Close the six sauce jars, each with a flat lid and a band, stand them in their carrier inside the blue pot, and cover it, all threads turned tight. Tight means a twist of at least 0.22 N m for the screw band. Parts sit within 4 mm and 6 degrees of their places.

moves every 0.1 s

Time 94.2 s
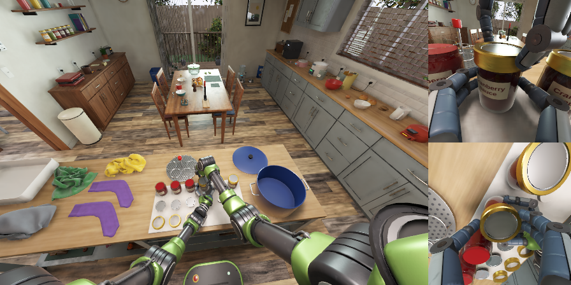C546 R483716371508599491568488428064t500459645i512538646m488543646e532649288 L483730368485513598599500515062t500538644i512459647m488459647e454659256

hold
hold
Rt500512499i500494500m500485499
Rt500511499i500495500m500486499
Rt500508500i500496500m500490500 Lt500479496i500522496m500521496
R498499498t500503500i500498500m500496500 Lt500493499i500507499m500507499
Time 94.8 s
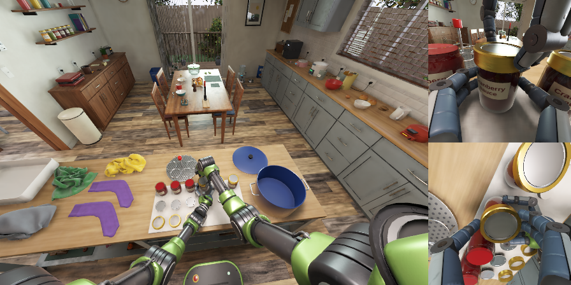C546 R483716371508599491565488425064t500459645i512538646m488543646e532649287 L483730368484513598599500516062t500539644i512459647m488459647e454659256

R499498497t500499500i500501500m500501500 L501499498t500501500i500499500m500499500
R499496498t500498500i500502500m500502500 Lt500502500i500498500m500498500
R499493498500500501500t500497500i500503500m500503500 L501499497t500503500i500497500m500497500
R499488498501493502500t500496500i500504500m500504500 L502498489500500500500t500504500i500497500m500496500
R499483499502484503500t500496500i500506500m500504500 L503497478501502500500t500507501i500496500m500496500
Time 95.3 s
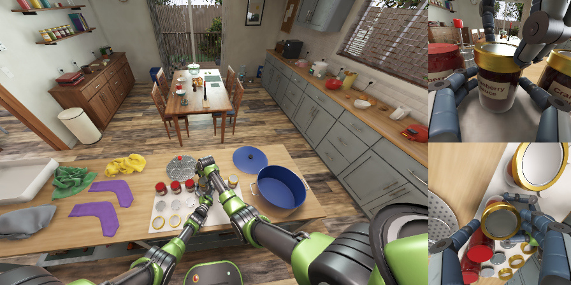C546 R483715371507599491566489425071t500456645i512542647m488546647e533650287 L484730367484514598599500517070t500542644i512455647m488456647e454659254

R498479503503472504500m500501500 L505494462501504500500t500505501i500499500m500498500
R496478508504461505500i500502500m500499500 L503491450501507500500
R493480512503449505500m500498500 L487486448501508500500
R492485513502439506500 L468481455501508500500
R494490511501433505500 L448477468501506500500
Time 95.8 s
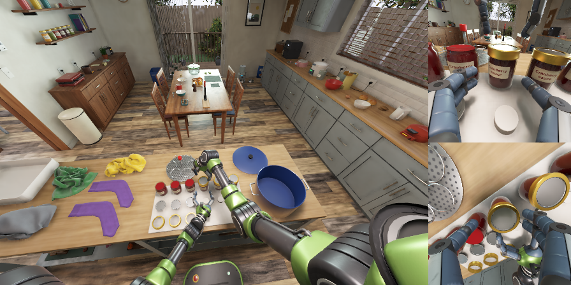C546 R481707374504600498596495472076t500453645i512546647m488547647e533647293 L481726351492513599600500508076t500547645i512454647m488454647e445662233

R496495507500431504500 L438477480501505500500
R499497503500430503500 L435478487500504500500
R500498500500430502500 L439480489500504500500
R500498499501430501500 L449484490499503501500
R500498498502431499500 L462488492500502501500
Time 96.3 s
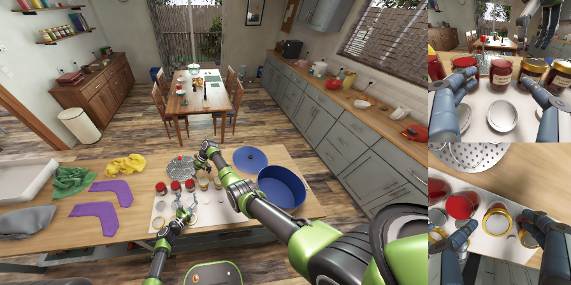C546 R481706376501600501576498565076t500453645i512546647m488546647e528632309 L457717344499513599600499501076t500547645i512454647m488454647e448661217

R500498497505431497500 L477493495
R500498496508431497500
R500498496509430498500 L496499498500500500500
R501498496507430500500 L500499499
R501498497505430500500 L501499499
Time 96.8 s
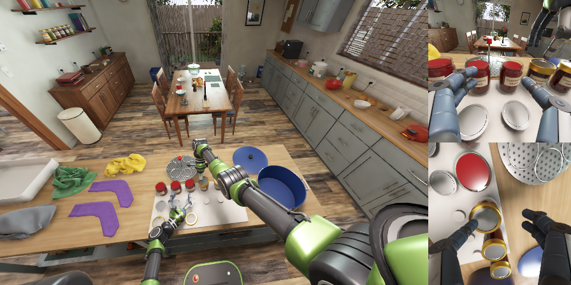C546 R481706376498599512488488599076t500453645i512546647m488546647e519622314 L451716343500513599600500500076t500547645i512454647m488454647e450660217

R502498496502431500500
R503499490497431497500
R505501482494432493500
R507502473495440493500
R509502467498449496500
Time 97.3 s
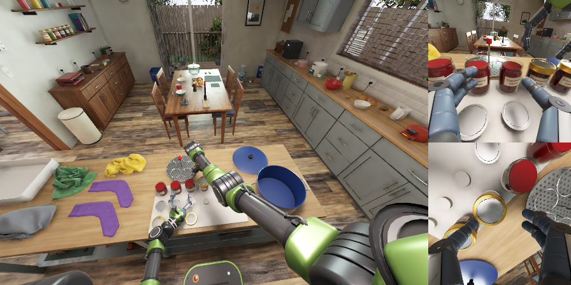C546 R481707372493600503412492547076t500453645i512546647m488546647e515626308 L451716343500513599600500500076t500547645i512454647m488454647e450660217

R511502464500457499500
R512506459500457499500
R514514452501450496500
R513526449501445494500
R511539456501447495500
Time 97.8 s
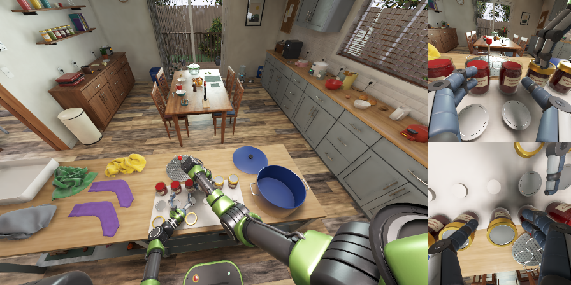C546 R486711355496600500402496481076t500453645i512546647m488546647e524648285 L451715343500513599600500500076t500547645i512454647m488454647e449660217

R508545468501456497500
R506542481500468499500
R503531489500479500500
R502517495
R501507498501495500500
